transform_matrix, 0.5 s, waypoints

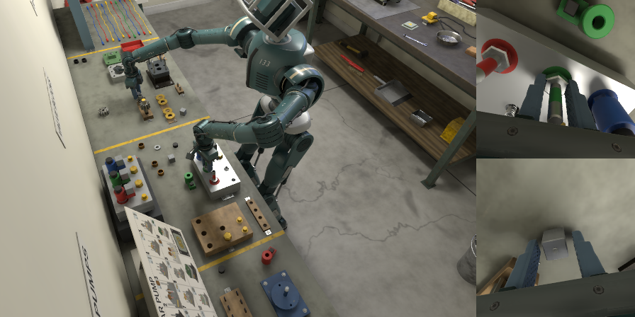R 552 -490 24, 0 0 -100, -55 -84 0, 42. L 429 169 74, -1 1 -100, 22 -98 -1, 26. Base. Camera 729 1041 1160, -30 -59 -75, -90 44 1
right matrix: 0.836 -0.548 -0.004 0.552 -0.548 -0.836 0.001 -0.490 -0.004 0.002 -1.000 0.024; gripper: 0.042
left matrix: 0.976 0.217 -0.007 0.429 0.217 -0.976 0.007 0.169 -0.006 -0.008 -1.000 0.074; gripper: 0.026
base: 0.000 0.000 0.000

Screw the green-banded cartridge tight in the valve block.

right matrix: 0.836 -0.548 -0.004 0.552 -0.548 -0.836 0.000 -0.490 -0.004 0.002 -1.000 0.024
left matrix: 0.580 -0.815 -0.005 0.429 -0.815 -0.580 0.003 0.169 -0.005 0.002 -1.000 0.074; gripper: 0.000
